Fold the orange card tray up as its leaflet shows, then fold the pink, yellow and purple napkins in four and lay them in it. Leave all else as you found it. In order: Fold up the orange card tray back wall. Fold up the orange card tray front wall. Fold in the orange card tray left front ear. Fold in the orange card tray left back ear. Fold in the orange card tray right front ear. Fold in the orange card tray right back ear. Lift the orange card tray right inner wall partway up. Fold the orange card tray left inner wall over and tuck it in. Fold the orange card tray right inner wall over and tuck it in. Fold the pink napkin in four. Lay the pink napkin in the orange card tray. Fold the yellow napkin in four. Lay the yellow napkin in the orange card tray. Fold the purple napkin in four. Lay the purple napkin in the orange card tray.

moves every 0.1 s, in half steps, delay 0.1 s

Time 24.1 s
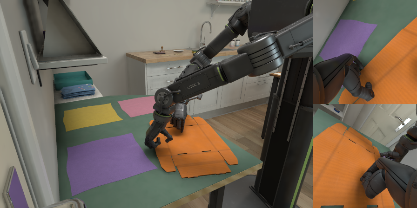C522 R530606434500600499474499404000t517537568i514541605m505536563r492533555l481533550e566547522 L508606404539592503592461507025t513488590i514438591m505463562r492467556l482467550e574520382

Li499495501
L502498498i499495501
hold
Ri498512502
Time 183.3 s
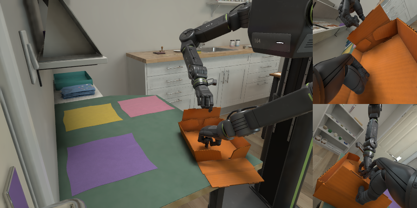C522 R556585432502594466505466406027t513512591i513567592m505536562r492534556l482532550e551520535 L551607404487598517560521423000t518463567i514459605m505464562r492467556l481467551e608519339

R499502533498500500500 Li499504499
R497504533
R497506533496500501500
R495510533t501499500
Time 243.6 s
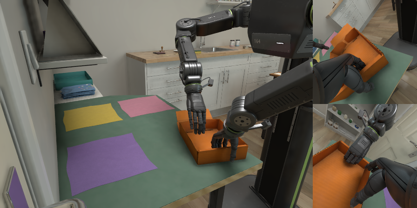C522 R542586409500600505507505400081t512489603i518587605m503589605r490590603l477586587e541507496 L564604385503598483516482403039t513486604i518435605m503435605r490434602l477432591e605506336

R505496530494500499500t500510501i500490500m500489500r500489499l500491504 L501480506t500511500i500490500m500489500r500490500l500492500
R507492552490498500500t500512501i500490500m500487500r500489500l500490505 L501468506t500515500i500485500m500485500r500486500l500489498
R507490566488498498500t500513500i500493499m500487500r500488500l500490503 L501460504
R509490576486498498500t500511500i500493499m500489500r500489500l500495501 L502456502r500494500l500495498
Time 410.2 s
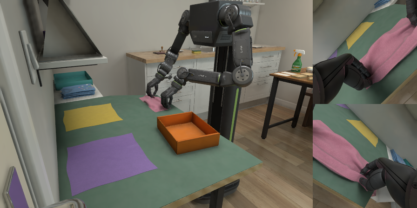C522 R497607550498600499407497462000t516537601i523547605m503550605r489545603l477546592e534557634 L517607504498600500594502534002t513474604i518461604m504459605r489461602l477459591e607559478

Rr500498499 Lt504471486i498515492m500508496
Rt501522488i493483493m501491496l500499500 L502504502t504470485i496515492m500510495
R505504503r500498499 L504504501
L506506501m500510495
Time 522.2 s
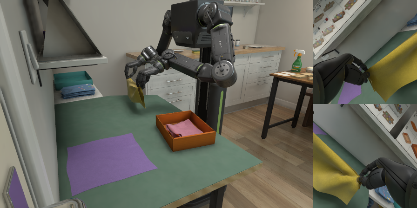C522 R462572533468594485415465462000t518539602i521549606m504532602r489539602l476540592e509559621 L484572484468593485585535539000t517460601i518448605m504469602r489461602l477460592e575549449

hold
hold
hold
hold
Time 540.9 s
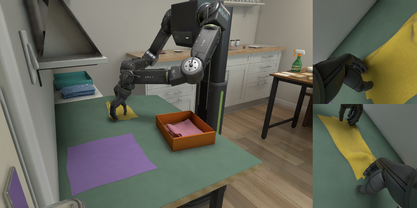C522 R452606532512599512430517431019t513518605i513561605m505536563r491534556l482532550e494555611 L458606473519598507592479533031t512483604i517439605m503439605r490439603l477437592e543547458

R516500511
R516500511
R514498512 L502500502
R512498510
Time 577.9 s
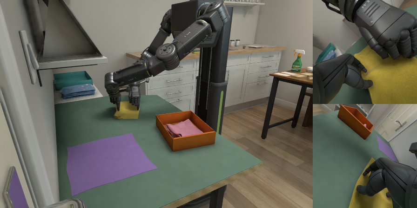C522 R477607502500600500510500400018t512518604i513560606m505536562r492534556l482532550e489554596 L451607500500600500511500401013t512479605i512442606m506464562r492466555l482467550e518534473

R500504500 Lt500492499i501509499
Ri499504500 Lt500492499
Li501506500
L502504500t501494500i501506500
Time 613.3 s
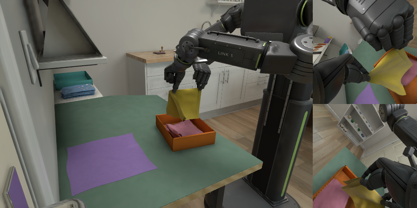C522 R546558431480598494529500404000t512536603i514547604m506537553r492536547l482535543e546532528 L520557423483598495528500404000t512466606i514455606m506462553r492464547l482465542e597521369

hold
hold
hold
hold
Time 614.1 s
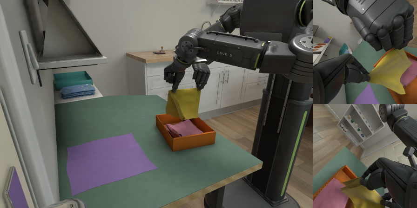C522 R545558431480598494529500404000t512536603i514547604m506537553r492536547l482535543e546532528 L520557423484599495528500404000t512466606i514455606m506462553r492464547l482465542e597521369

hold
hold
hold
hold
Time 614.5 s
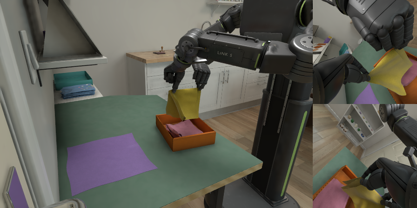C522 R545558431480598494529500404000t512536603i514547604m506537553r492536547l482535543e546532528 L520557423484599495528500404000t512466606i514455606m506462553r492464547l482465542e597521369

hold
hold
hold
hold
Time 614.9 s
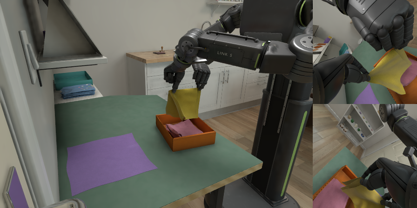C522 R545558431480598494529500404000t512536603i514547604m506537553r492536547l482535543e546532528 L520557423484599495528500404000t512466606i514455606m506462553r492464547l482465542e597521369

hold
hold
hold
hold
hold
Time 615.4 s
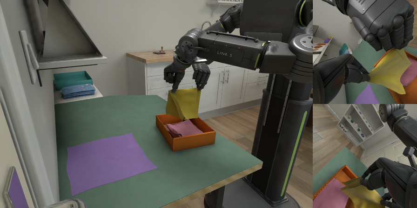C522 R545558431480598494529500404000t512536603i514547604m506537553r492536547l482535543e546532528 L520557423484599495528500404000t512466606i514455606m506462553r492464547l482465542e597521369

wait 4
R512498478 L512498478
R521498456 L521498456
R528498436 L528498438
R531500432 L531500432
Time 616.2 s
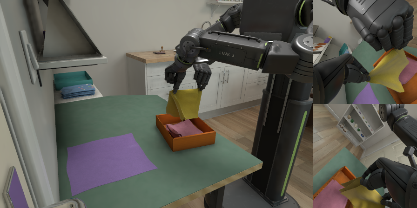C522 R547558428480598494529500404000t512536603i514547604m506537553r492536547l482535543e546532524 L521557420483598495528500404000t512466606i514455606m506462553r492464547l482465542e599521367

R531498432 L531500432
R529498434 L529500434
R526500437 L526500439
R523504441e504490442 L523504441
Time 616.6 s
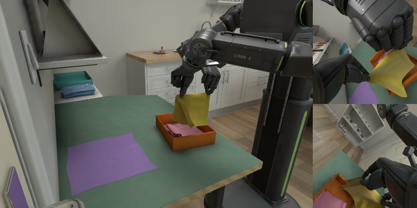C522 R551558416480598495529501404000t512536603i514547604m506537553r492536547l482535543e546533512 L526557408483598495528500404000t512466606i514455606m506462553r492464547l482465542e606520362

R521506444e499480447 L521506444
R521508446e500480449 L519506444
R519508446 L519508444
R520508448 L518510448
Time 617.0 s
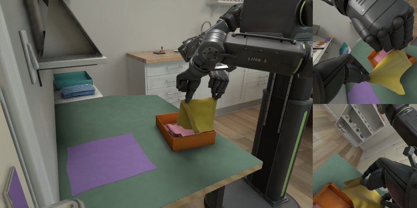C522 R555559406480598495529501404000t512536603i514547604m506537553r492536547l482535543e547530502 L530558398483598495528500404000t512466606i514455606m506462553r492464547l482465542e612520358

R515516459 L515516459
R512526474 L510524474
R508532485 L508532485
R505534491 L504536489
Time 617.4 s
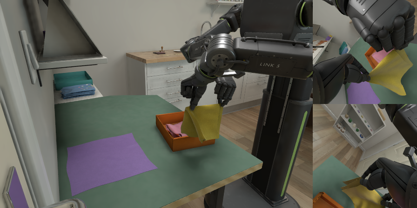C522 R557562397480598495529501404000t512536603i514547604m506537553r492536547l482535543e549530495 L532561390483598495528500404000t512466606i514455606m506462553r492464547l482465542e616520356

R502530500 L502532498
R499528508 L501528508
R498524514 L498524514
R497522519 L497520519
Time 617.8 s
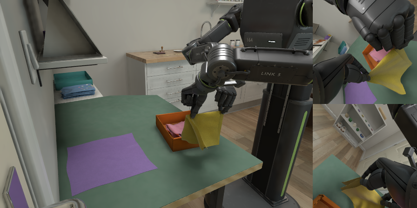C522 R558568396480598494529500404000t512536603i514547604m506537553r492536547l482535543e551532494 L532567388484599495528500404000t512466606i514455606m506462553r492464547l482465542e616522357

R494516527 L493516528e487504508
R490512536 L490512538
R487508545 L487508545
R488506547 L488504547
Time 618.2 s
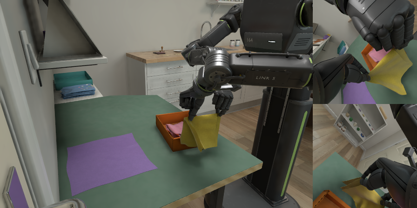C522 R556571400480598494529500404000t512536603i514547604m506537553r492536547l482535543e550534498 L531571392484599495528500404000t512466606i514455606m506462553r492464547l482465542e615524358

R488506547 L488506547
R488508547 L488506547
R488510547498500500500 L488508547498498500500
R488510547496500499500 L488510547
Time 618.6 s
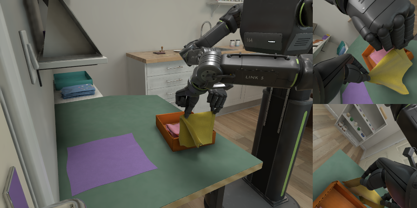C522 R554572408480598494529500404000t512536603i514547604m506537553r492536547l482535543e549536506 L529572400484599495528500404000t512466606i514455606m506462553r492464547l482465542e611525361

R486512547 L488510547496500499500
R486512547496500499500 L488512549494500499500
R488512547494500499500 L488512547494500499500
R489512544493500497500 L489512544494500499500
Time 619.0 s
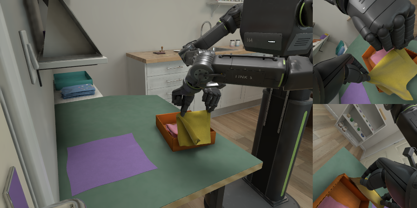C522 R552575416481598492529498404000t512536603i514547604m506537553r492536547l482535543e549537515 L526574408484598493529497404000t512466606i514455606m506462553r492464547l482465542e607526364

R493508532 L493506532
hold
hold
hold
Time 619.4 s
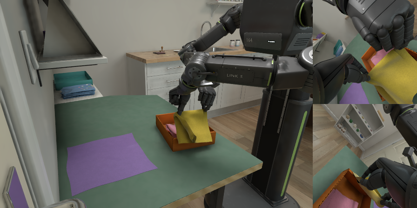C522 R550576422482598489529494404000t512536603i514547604m506537553r492536547l482535543e549537522 L525576414485598490529495404000t512466606i514455606m506462553r492464547l482465542e604527367

hold
hold
hold
hold
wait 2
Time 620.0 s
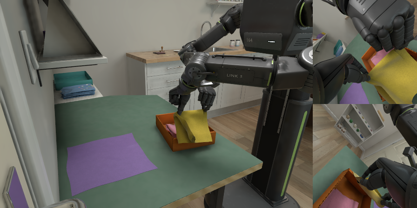C522 R550576421482598489529495404000t512536603i514547604m506537553r492536547l482535543e549537522 L525576414485598490529495404000t512466606i514455606m506462553r492464547l482465542e604527367

R497506517498500500500 L497508517498500498500
R493514532496500499500 L493514532496500499500
R489520542494502499500 L489520544493500497500
R488522547491502497500 L488522547492500499500
R488522547 L488522547492500499500
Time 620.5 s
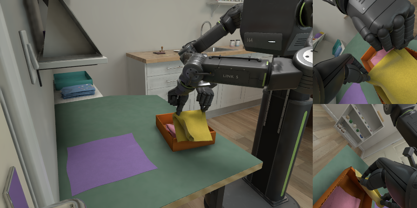C522 R549578425482598487529493405000t512536603i514547604m506537553r492536547l482535543e550538527 L524578417486598488529493404000t512466606i514455606m506462553r492464547l482465542e602528370

R487520545493500497500 L487522545492500499500
R489520540494500499500 L489520540491500497500
R490522536491500497500 L490520536
R492522534491500497500 L494520534494500499500
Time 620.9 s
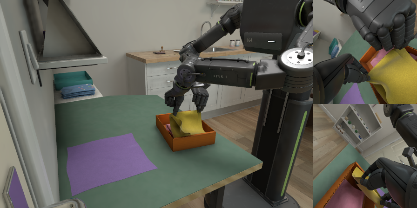C522 R547582433483597483528488405000t512536603i514547604m506537553r492536547l482535543e552538535 L521582425487598483529488405000t512466605i514455606m506462553r492464547l482465542e597530376

R493522532493500497500 L494520534492500499500
R493522532494500499500 L494520534491500497500
R493522532494500499500 L493520532491500497500
R492522534493500497500 L493522532494500499500
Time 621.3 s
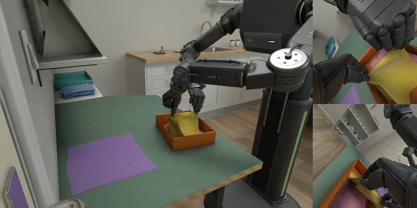C522 R545586438485596478528483405000t512536603i514547604m506537553r492536547l482535543e554538542 L520586431488597479528483406000t512466605i514455606m506462553r492464547l482465542e593531381

R491524532493500497500 L492524534494500499500
R492524534494500499500e504488526 L492524534e478500538
R492526534494500499500 L492524534494500499500
R492526534 L492524534494500499500
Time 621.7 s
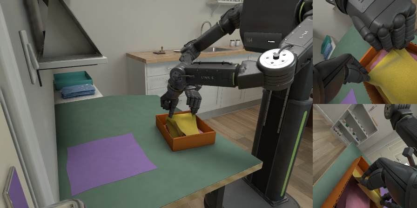C522 R543590444486596475528479406000t512536603i514547604m506537553r492536547l482535543e556537547 L518590436490596476528479406000t512466605i514455606m506462553r492464547l482465542e590531388

R493526532496500499500 L494524534
R495518521 L496516523
L500508510498500500500
R500500502
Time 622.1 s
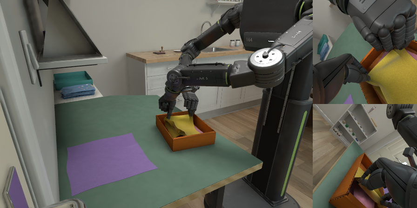C522 R542595449487595472528476407000t512536603i514547604m506537553r492536547l482535543e557536551 L516594442490596473528476407000t512466605i514455606m506462553r492464547l482465542e587532394

hold
hold
hold
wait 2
R504498497
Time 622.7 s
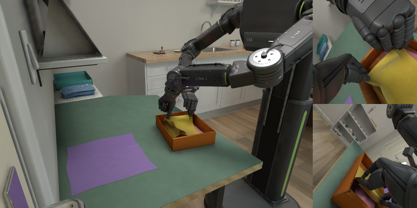C522 R542595450487595472528476407000t512536603i514547604m506537553r492536547l482535543e557535551 L516595442490596472528476407000t512466605i514455606m506462553r492464547l482465542e587532395

L504498497
hold
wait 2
R502502500502500500500 L502502500502500502500
R502506502504500501500 L500506502507500503500
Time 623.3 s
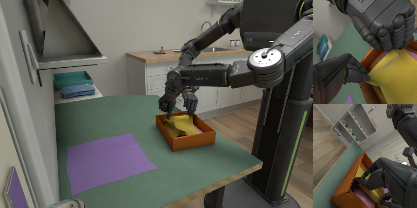C522 R542595449487595472528476407000t512536603i514547604m506537553r492536547l482535543e557535551 L516595442490596472528476407000t512466605i514455606m506462553r492464547l482465542e587532394

R503510504507500503500 L500510502509500503500
R503510504507500503500 L500508502509500503500
hold
L502502500
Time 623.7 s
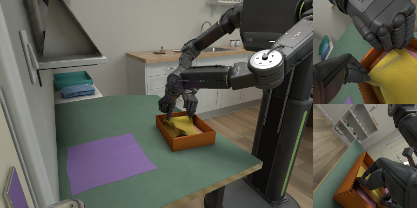C522 R542597450486596475528479406000t512536603i514547604m506537553r492536547l482535543e557536550 L516596442489596476528480406000t512466605i514455606m506462553r492464547l482465542e588533394

R502500500
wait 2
Ri501493498
Rt501503499i501496499m500500502r500500501l500500501 Lt502491497i501508497m500500502r500501501l500500501
Rt501496501i500502501m500499506r500499505l500499502 Lt502501498i500498499m500501506r500501503l500501503
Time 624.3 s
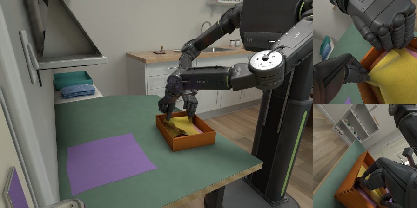C522 R542597450485596475528480406000t512535603i514547604m506537553r492536547l482535543e557536550 L516597442489597477528481406000t512466605i514455606m506462553r492464547l482465542e588533394

Rt500490501i499506501m500498507l501498506 Lt501508499i498490501m500501507r500502507l501502506
Rt500490501i498507501m500500507r500499506l500499504 Lt501508499i499490500m500500505l500501504
Ri499505501 Lt501508499i499488499m500500504
Rm500501503r500499503l500500501 Lt500504500i500495498r500500502l500500501
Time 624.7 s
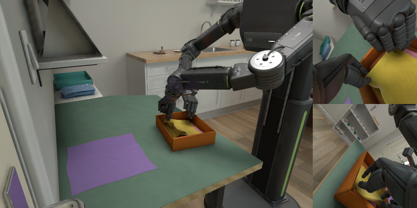C522 R542597450485596475528480406005t512527604i513552605m506536560r492534553l482533548e557536550 L516597442489597477528481406004t513473604i513449607m506463560r492466553l482467548e588533394

Rt500499500l500499502 Lt500501500i500498499r500500502l500500501
hold
Ll500500501
hold
Ll501501502
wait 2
R502498500502500500500 L504496501
R502494502 L505492503
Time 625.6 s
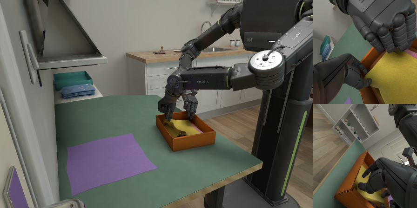C522 R542597450485596475528480406008t512525604i513554606m506537562r492533555l482532550e557536550 L516597442489597477528481406008t513475604i513446605m506464562r492466556l482467550e588533394

R502486500504500501500 L504484501502500502500
R502478498504500501500 L504478497504500501500
R504472497507500503500 L503472495505500503500
R503468495 L505470495507500503500
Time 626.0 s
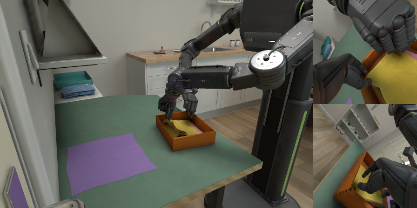C522 R541595450485596477528482406008t512525604i513554606m506537562r492533555l482532550e556535550 L516595443488597478528482406008t513475604i513446605m506464562r492466556l482468550e588533393

R505464491509500503500 L505464491509500503500
R506458485511500504500 L506458485511500502500
R509454482513500504500 L507452483513500504500
R509454482513500504500 L509454480513500504500
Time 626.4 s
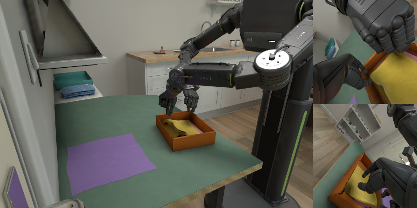C522 R542590449484597482528487405008t512525604i513554606m506537562r492533555l482532550e554534549 L517589442487598482528487405008t513475604i513446605m506464562r492466556l482468550e590532389

R508466487 L508468487
L505484493506500501500
R502494498502500502500
hold
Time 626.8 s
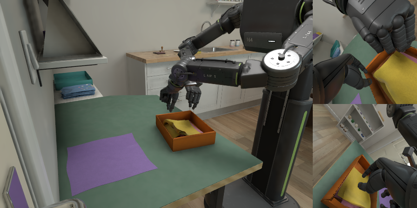C522 R543584447482598487529493404008t512525604i513554606m506537562r492533555l482532550e552533547 L517583439485598488529493404008t513475604i513446605m506464562r492466556l482468550e592531385

L502498502
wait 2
L503504495t500506500i500494500
L505508491502500500500t500512500i500488500
L507516483504500499500t500517500i500483500
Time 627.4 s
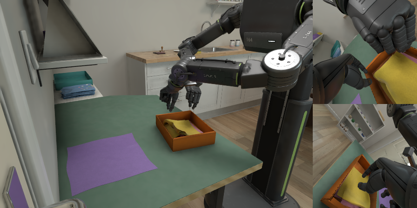C522 R542583447482598488529494404008t512525604i513554606m506537562r492533555l482532550e552533547 L517583439485598489529493404009t513476604i513445605m506464562r492466556l482468550e592532385

L510520478506500499500
L512526474506500499500
L509526472506500499500
L508528476506500499500
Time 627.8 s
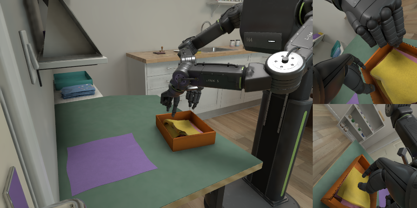C522 R542583447482598488529493404008t512525604i513554606m506537562r492533555l482532550e552533547 L518586436486599492529496404033t512492604i513429605m506464562r492466556l482468550e594533383

L507532483506500497500t500501500
L506534487
L506534489504500499500
L505530491
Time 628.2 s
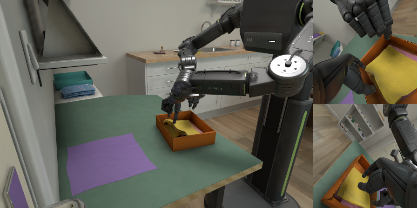C522 R542583447482598488529494404008t512525604i513554606m506537562r492533555l482532550e552533547 L519592432487599495529499404035t512493604i513429605m506464562r492466556l482468550e596535383

L505522493502500500500
L504512497
hold
hold
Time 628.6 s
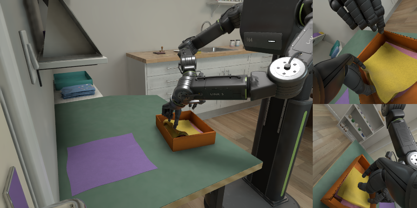C522 R542583447482598488529494404008t512525604i513554606m506537562r492533555l482532550e552533547 L520597431488599496529500404035t512494604i513429605m506464562r492466556l482468550e597537384

hold
Lt500502500i499497500
L502502500t500508500i499492500
L502506500t500513500i500487500
L502510500t500515499i500488499
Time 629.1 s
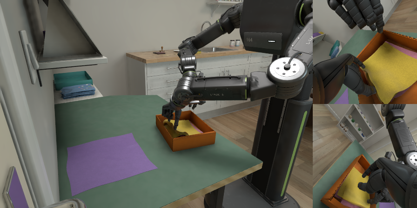C522 R542584447482598488529494404008t512525604i513554606m506537562r492533555l482532550e552533547 L520597431488599496528500404042t512498605i512423605m506464562r492466556l482468550e597537385

L502512500i501490498
L502512500
L502512500
L502510500500500500500i500499500
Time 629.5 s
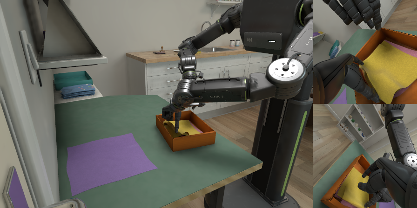C522 R542584447482598488529494404008t512525604i513554606m506537562r492533555l482532550e552533547 L520599431488599496529500404060t512510603i513411604m506464562r492466556l482468550e597538386

L502510500
L502510500
L502512500
L502512500
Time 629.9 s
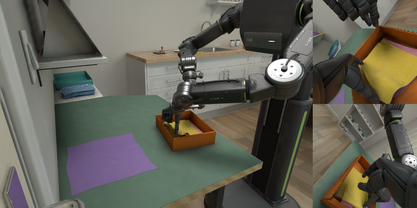C522 R542584447482598488529494404008t512525604i513554606m506537562r492533555l482532550e552533547 L520601431488599496529500404061t512510603i513411604m506464562r492466556l482468550e597539387

L502512500
L502512502
L502512500
L502512500
